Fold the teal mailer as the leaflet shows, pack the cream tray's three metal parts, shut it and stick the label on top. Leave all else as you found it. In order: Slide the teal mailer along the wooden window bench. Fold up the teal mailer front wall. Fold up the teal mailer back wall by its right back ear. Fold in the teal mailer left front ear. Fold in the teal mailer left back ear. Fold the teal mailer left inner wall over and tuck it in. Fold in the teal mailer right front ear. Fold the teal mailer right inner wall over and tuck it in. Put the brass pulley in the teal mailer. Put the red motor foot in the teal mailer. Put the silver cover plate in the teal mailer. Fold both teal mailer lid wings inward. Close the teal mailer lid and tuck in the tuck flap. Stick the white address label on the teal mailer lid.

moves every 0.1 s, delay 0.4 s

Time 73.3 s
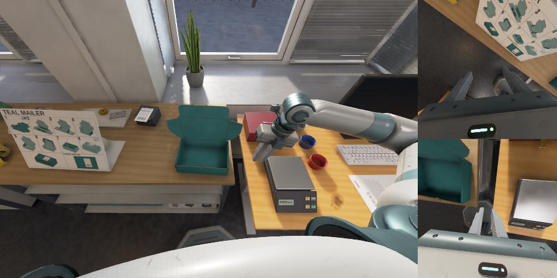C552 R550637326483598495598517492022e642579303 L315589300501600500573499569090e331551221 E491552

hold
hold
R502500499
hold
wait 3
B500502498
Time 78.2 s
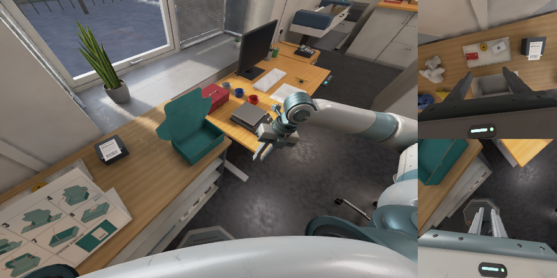C552 R550636326482598494598517492022e642578303 L315588299500600500573500569090e331550222 E491552

R501481499e499478500 L501480499e500475500
R501490499
hold
hold
hold
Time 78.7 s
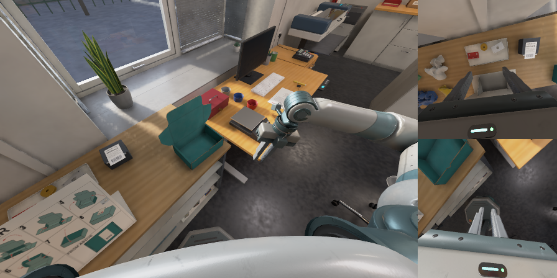C552 R550636326482598494598517492022e642579303 L315588299500600500573500569090e331551222 E491552

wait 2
L499512500500499500500
L496528502500498500497
L493544504500497500500
L492554505500497500500
L491559506501497500500
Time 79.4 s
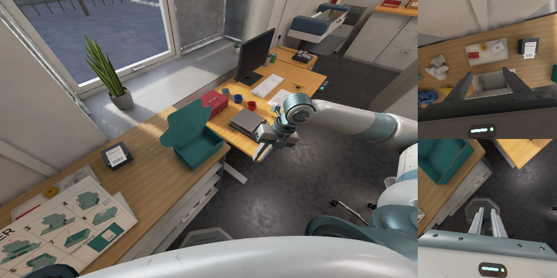C552 R550637326482598494598517492022e642579303 L315589300500600500573500569090e331551221 E491552

L491561506501496500500
L490561506501496501500
L490562506500496501497
L490562506500496501500
L490562507501496501497
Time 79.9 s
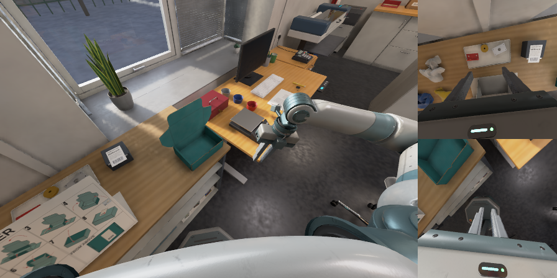C552 R550637326482598494598517492022e642579303 L312608302501600500570500572087e331553220 E491552

L490561506501496500500
L491561506501496500500
L490561506500496501500
L490561506500496501497
L490562506500496501500
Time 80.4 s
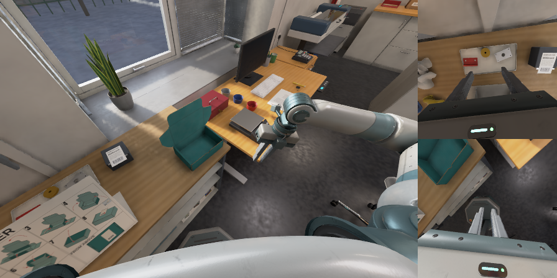C552 R550637326482598494598517492022e642579303 L307636305500600500565500576083e331557224 E491552

L491561506e505524527
L491556506501497501500
L492547505501497501500
L495531503
hold
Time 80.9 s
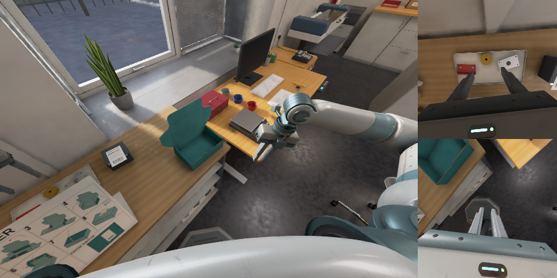C552 R550637326482598494598517492022e642579303 L303660308501600499561500579080e332566233 E491552

hold
hold
hold
hold
hold
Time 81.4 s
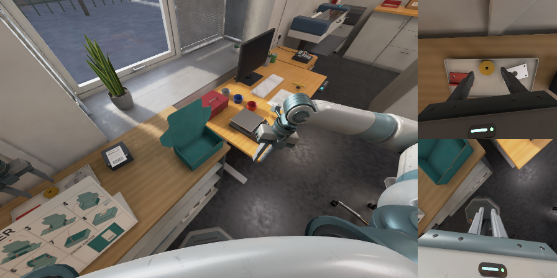C552 R550637326482598494598517492022e642579303 L301675309500600500559500581080e334572239 E491552

hold
L501498499
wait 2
L501510499
L501523499
L501530498
L501530498
L501525499
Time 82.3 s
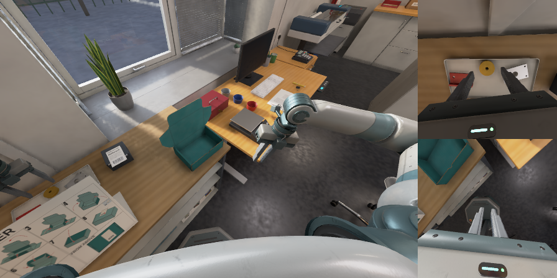C552 R550637326482598494598517492022e642579303 L300676309500600500559500581080e334573239 E491552

L501520499
L501512499
L501506499
hold
hold
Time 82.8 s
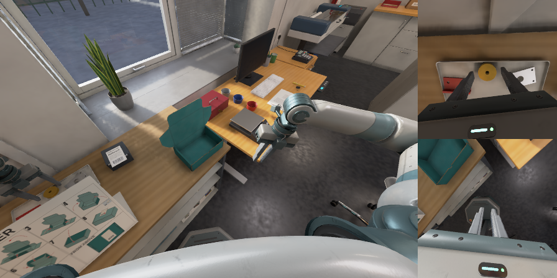C552 R550637326482598494598517492022e642579303 L301687309500600500559500581080e336579243 E491552

hold
L501498499500500500460
L501498499500500500460
L501498499500500500460
L501498499500500500490
L501498499500500500490
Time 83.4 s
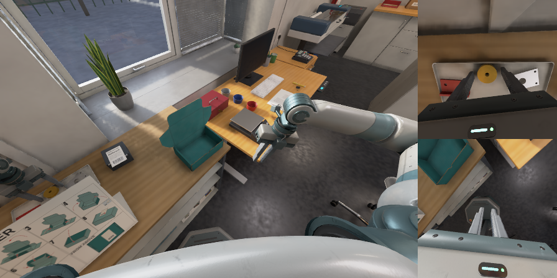C552 R550637326482598494598517492022e642579303 L301689309500600500559500581080e336580244 E491552

L501498499500500500490
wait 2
L501482499
L501465500
L506446501
L514437502
L529439505
L542446508500501500500
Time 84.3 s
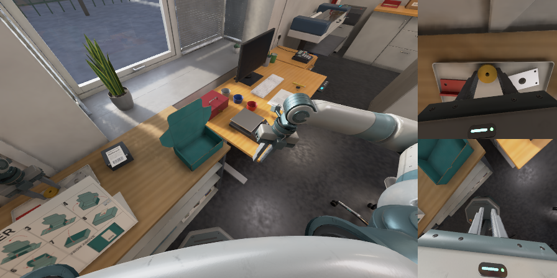C552 R550637326482598494598517492022e642579303 L301687309500600500559500581054e336578242 E491552

L554456511
L561463513
L565471513500501500500e499492501
L568476513e500496506
L569482513500502499500e501500513
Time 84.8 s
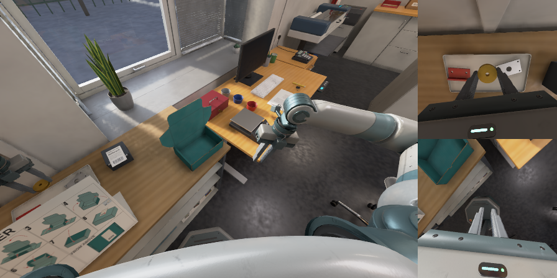C552 R550637326482598494598517492022e642579303 L310665311500600500559500581054e333567234 E491552

L571486514e502503517
L571489514500502499500
L571490514
L571490514500502500500
L571491514
